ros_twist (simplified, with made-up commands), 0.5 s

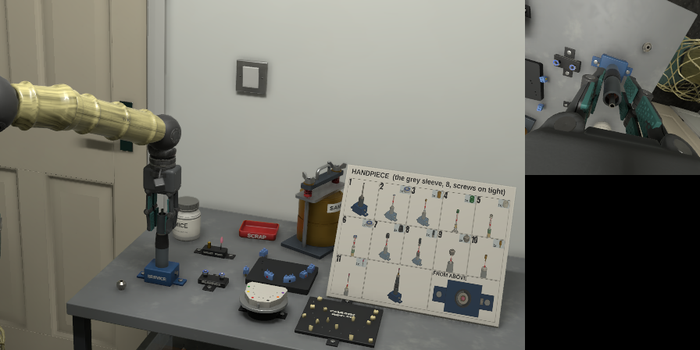R 625 -215 159, 0 -1 -100, -91 41 0, 34. Base. Camera 562 -1902 896, 17 93 -34, 99 -16 5

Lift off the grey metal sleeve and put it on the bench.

twist: {linear: {x: 0.001, y: -0.001, z: 0.000}, angular: {x: 0.02, y: 0.00, z: 1.26}}
gripper: {position: 0.016}
cmd_vel: {linear: {x: 0.000, y: 0.000}, angular: {z: 0.000}}
